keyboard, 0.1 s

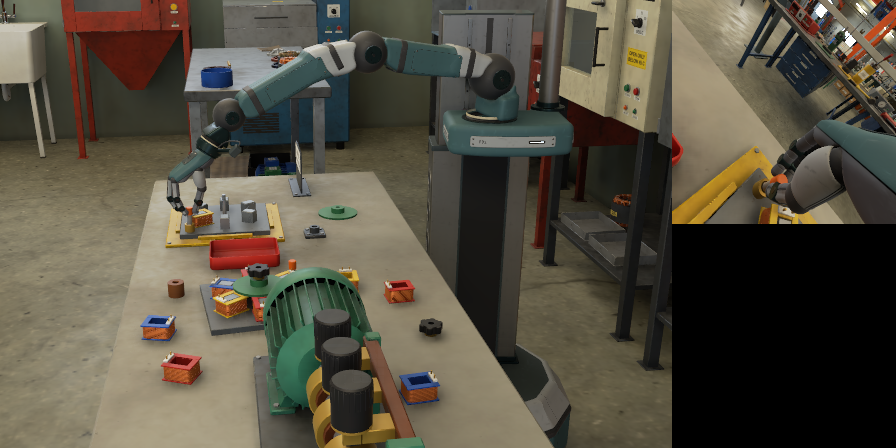R -344 605 1823, 3 100 2, -95 3 -32, 8, tips 15 34 124, 21 57 125, 4 58 125. Base. Camera 681, 0 33 94, 100 1 0

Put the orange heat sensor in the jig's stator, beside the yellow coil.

> f5 x8
